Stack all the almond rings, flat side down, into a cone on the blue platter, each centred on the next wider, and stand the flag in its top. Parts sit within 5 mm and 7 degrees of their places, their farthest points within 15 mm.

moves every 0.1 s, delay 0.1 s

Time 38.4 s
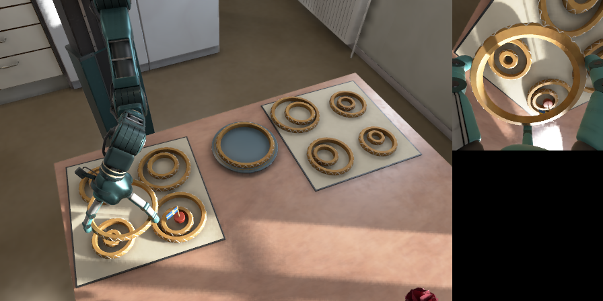C550 R433706375500600499576500566148t500402643i586550642m415549644e430678443

R541490537501490500500
R542495537501489500500
R542500537501488500500
R542503537501488500500
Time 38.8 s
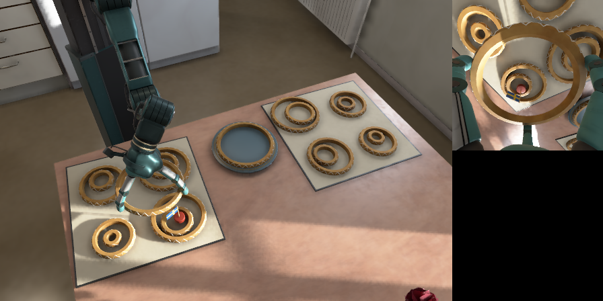C550 R450702390500600500565500576148t500402643i586550642m416549644e439684450

R542505537501488500500
R541507536500487500500
R541508536500487500500
R541509537501487500500
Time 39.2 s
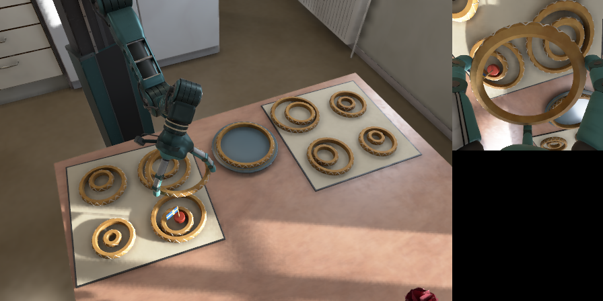C550 R468705406500600499549501587148t500401643i586550642m416549644e447690461

R541510536501487500500
R541511536500486499500
R541512536500486499500
R541512536501487500500
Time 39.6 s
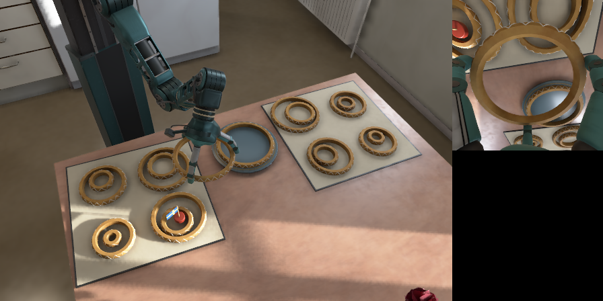C550 R485709422500600499531501595148t500401643i586550642m416549644e454694472

R540513536501487500500
R540513535500487500500
R540513534500487499500
R538512533500487499500
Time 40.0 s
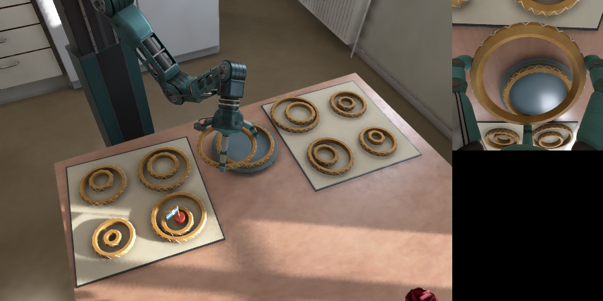C550 R502715437499600500512500599148t500401643i586550643m416549644e459697482

R532511529500489500500
R525509522500492500500
R515505513501495499500
R507502506
